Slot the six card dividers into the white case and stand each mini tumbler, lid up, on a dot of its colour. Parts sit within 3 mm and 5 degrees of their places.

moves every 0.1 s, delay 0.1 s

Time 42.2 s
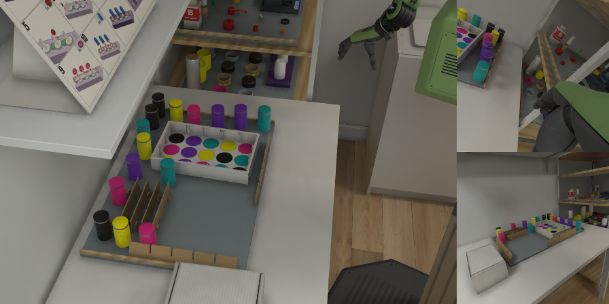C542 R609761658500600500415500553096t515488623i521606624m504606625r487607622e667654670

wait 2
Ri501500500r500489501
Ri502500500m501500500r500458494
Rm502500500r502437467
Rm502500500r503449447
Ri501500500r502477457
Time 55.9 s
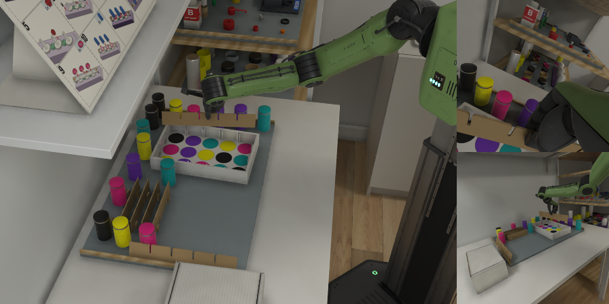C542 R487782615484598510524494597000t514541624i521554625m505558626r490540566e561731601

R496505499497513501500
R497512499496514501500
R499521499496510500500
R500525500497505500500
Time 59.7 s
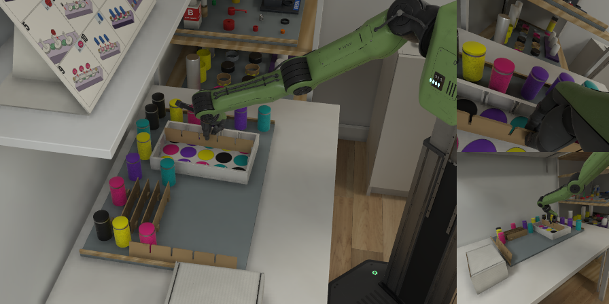C542 R486803614485599500544507589000t514541624i521554625m505559626r490540566e551727587

R500508499498500500500i499495498
R500507500498500501500t500501499i499494498
R499503500t500503498
Rt501506498i499494498m500498500
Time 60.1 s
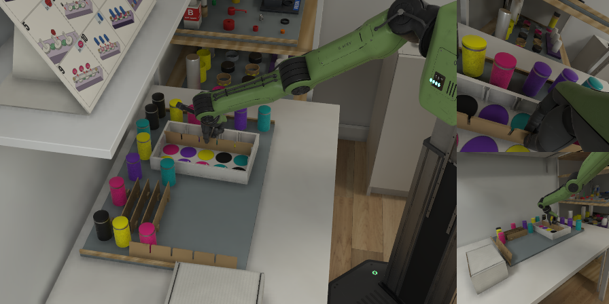C542 R486806614484599498544509589001t514539624i521552625m505558625r490540566e550726585

Rt501508497i500495498
hold
Rt500502500i501500500
Rt500500501i499500500m500499500
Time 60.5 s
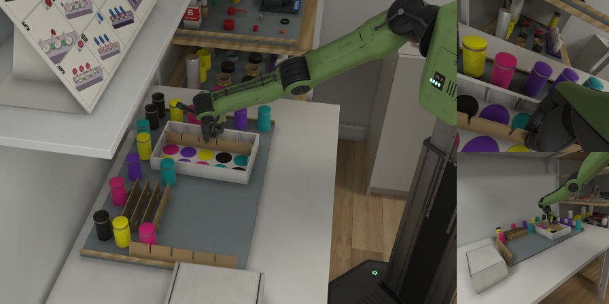C542 R486806614484599498544510589002t514539624i521554625m505558626r490540566e550726585

R500499500t500499500i499500500m500501500
Rt500498500i499501500m500502500
Rt500496500i499503500m500504500
R500499500500500499500t500496500
R500496500
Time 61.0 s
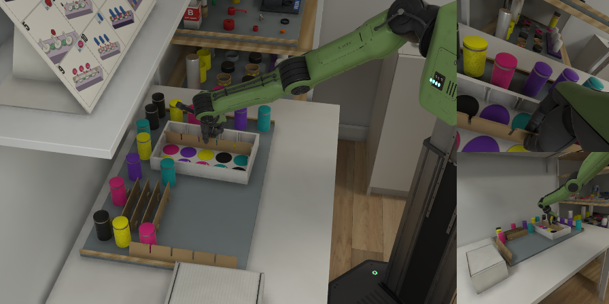C542 R486806614484599497544509589007t514536624i520555625m505561626r490540566e550726585

R500486500501500497500t501498500i502503500m500500499
R501476498502500495500i502503500m501499499
R505479492503501496500t501499500i503503500
R512490483504503500500
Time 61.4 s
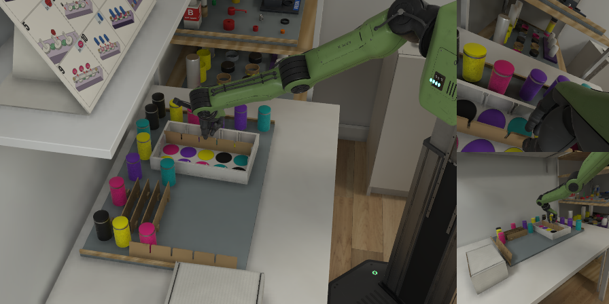C542 R486799613489599499545505589011t515534624i521559625m506561625r490540566e550725586

R524505472505504504500t500499500i502501500
R535514466505505507500
R540516468503505507500i501501500
R534512476502504505500
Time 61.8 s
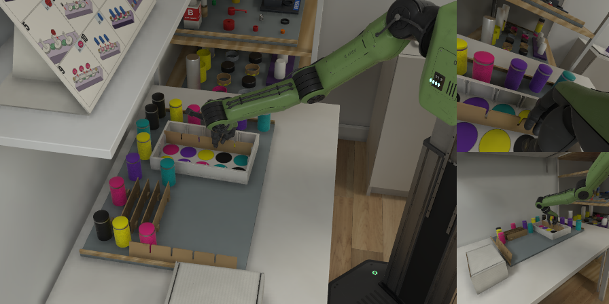C542 R499802601482598508551502586013t515533624i523560625m506561625r490540566e565739590

R520507487500502503500
R506503495
hold
hold
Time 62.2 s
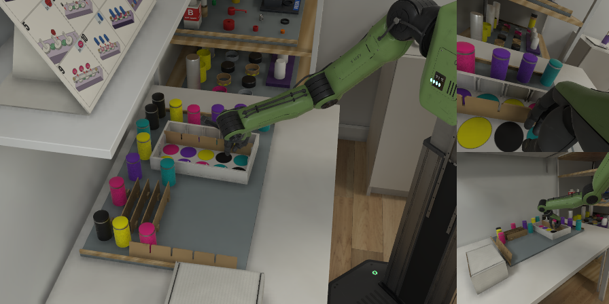C542 R504804597479597509552503585013t515533624i524561625m506561625r490540566e570742591

R500500499500500500500
hold
R500498500
R499492500e499492500
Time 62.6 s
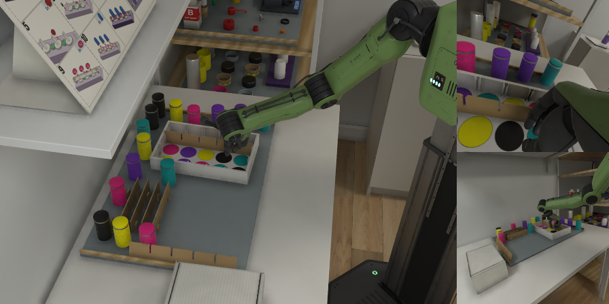C542 R504804597479597509552503585013t515533624i524561625m506561625r490540566e570742591

R499484500e499483500
R500476500e500478500
R501472500e500477502
R501473501e500477501
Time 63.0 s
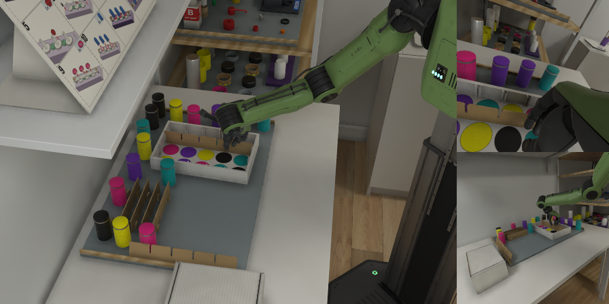C542 R503795597479597509552503585013t515533624i524561625m506561625r490540566e569734591

R501476501e500477501
R500478500e500477500
R500477500e500477500
R500480500e500478499
